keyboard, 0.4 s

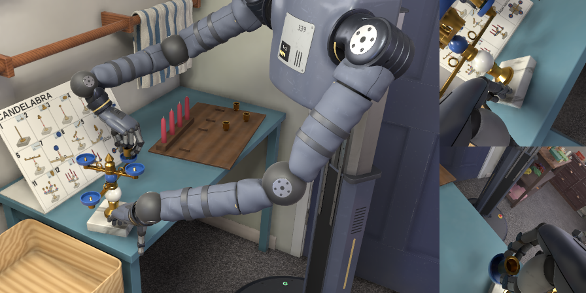R -249 699 1206, 0 100 0, 98 0 -21, 23, tips 15 28 125, 24 65 126, 6 67 125, -10 40 66, -22 39 59. L -212 846 1000, -17 98 8, 51 16 -84, 96, tips 15 12 123, 21 -106 124, 4 -106 125, -13 -107 122, -28 -104 102. Base. Camera 882, 1 49 87, 100 -3 0

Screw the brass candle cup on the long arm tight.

R> e21 x17 thumb 1 7 -3 index 0 -3 -1 middle 1 -6 -1 ring 0 0 -3 little 1 0 -3 L> x1
